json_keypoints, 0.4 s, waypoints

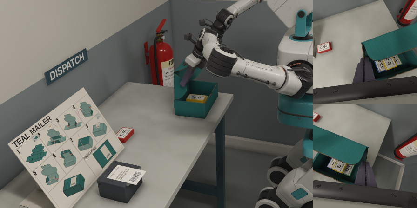R 548 -90 973, 47 14 -87, 30 -95 2, 2. L 533 136 972, 49 -6 -87, -15 -99 -2, 2. Base. Camera -100 1562 1698, 43 -78 -47, -90 -44 -9
{"right": {"points": [491.5, -106.4, 1077.1, 545.1, -79.5, 972.6, 551.7, -100.3, 972.9]}, "left": {"points": [474.8, 143.5, 1076.7, 531.7, 125.7, 972.0, 535.1, 147.2, 972.4]}, "base": [0.0, 0.0, 0.000]}

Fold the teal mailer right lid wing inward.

{"right": {"points": [473.2, -88.3, 1031.1, 562.3, -80.4, 950.4, 561.5, -100.4, 950.1]}, "left": {"points": [468.0, 102.3, 1031.2, 557.6, 99.4, 950.9, 555.6, 119.3, 950.4]}, "base": [0.0, -0.1, 0.000]}
